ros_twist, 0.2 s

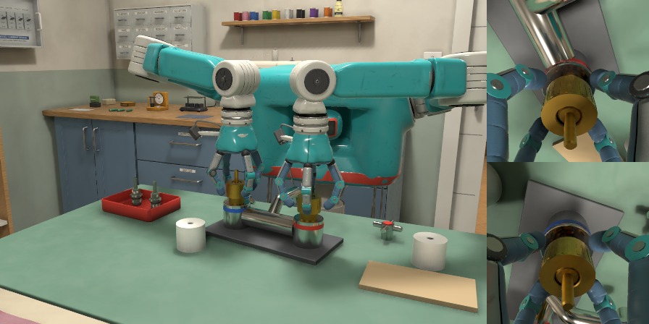R 475 -86 90, 0 0 -100, -76 66 0, 51, tips 0 -33 123, 32 0 122, 0 32 123, -32 0 122. L 515 68 90, 0 1 -100, -99 -13 0, 52, tips 0 33 123, 32 0 123, 0 -32 123, -32 0 123. Base. Camera 1262 230 338, -91 -35 -23, -36 93 0

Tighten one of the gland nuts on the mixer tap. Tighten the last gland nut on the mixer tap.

right_twist: {linear: {x: -0.002, y: 0.003, z: -0.001}, angular: {x: 0.04, y: 0.02, z: 2.11}}
right_gripper: {position: 0.054}
right_thumb: {thumb_x: 0.000, thumb_y: 0.000, thumb_z: 0.000}
right_index: {index_x: 0.000, index_y: 0.000, index_z: 0.000}
right_middle: {middle_x: 0.000, middle_y: 0.005, middle_z: 0.003}
right_ring: {ring_x: -0.001, ring_y: 0.000, ring_z: 0.005}
left_twist: {linear: {x: -0.001, y: 0.001, z: 0.001}, angular: {x: -0.01, y: -0.02, z: 2.09}}
left_gripper: {position: 0.054}
left_thumb: {thumb_x: 0.000, thumb_y: 0.000, thumb_z: 0.000}
left_index: {index_x: 0.000, index_y: 0.000, index_z: 0.000}
left_middle: {middle_x: 0.000, middle_y: 0.000, middle_z: 0.000}
left_ring: {ring_x: 0.000, ring_y: 0.000, ring_z: 0.000}
cmd_vel: {linear: {x: 0.000, y: 0.000}, angular: {z: 0.00}}
